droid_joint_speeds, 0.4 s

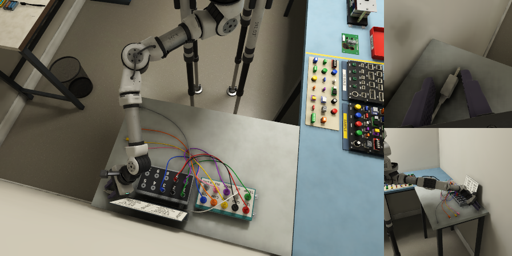R joints 60 93 -119 73 -133 60 100, 853 -421 23, 35 -66 -67, -88 -47 0, 34. Torso joints 659. Base. Camera 967 -36 952, -39 -7 -92, -6 100 -5

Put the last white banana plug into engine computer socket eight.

[-0.02, -0.04, -0.01, -0.05, -0.02, -0.02, 0.00, 0.69, 0.000, 0.000, 0.000, 0.000]
